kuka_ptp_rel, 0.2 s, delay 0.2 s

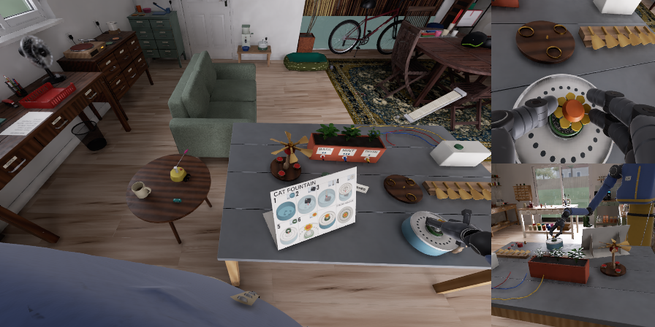R joints 9 36 -3 97 -38 -49 132, 861 -498 920, 70 -5 -71, 12 -97 19, 39, tips 0 -32 177, 15 27 178, -15 32 179. Torso joints 900. Base. Camera 122 33 1714, 56 35 -75, 52 -86 -1

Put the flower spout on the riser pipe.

GRIP(35.7)
SET_thumb({thumb_x 0.0, thumb_y -2.4, thumb_z 0.8})
SET_middle({middle_x 0.0, middle_y 4.0, middle_z 0.7})
